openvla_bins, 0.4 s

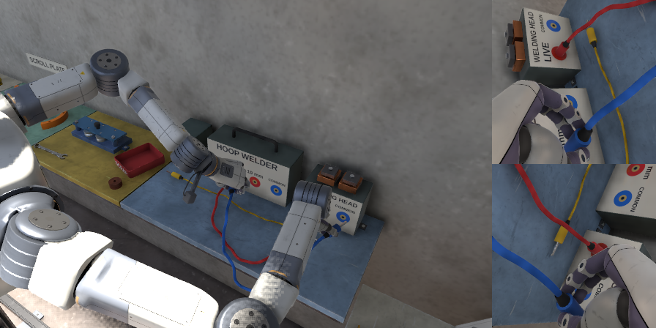R 217 174 943, 68 56 47, -44 -20 87, 15, tips 14 31 124, 24 61 126, 6 62 125, -10 43 56, -22 42 50. L -41 69 1070, -1 32 95, -99 -16 5, 16, tips 14 -32 124, 23 -63 125, 6 -63 125, -10 -43 56, -22 -42 51. Base. Camera 853, 1 -79 -62

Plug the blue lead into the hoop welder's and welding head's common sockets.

144 123 164 103 91 92 2 128 128 128 128 128 128 128 128 128 128 128 128 128 128 128 186 142 140 126 159 162 2 128 128 128 128 128 128 128 128 128 128 128 128 128 128 128 128 128 128
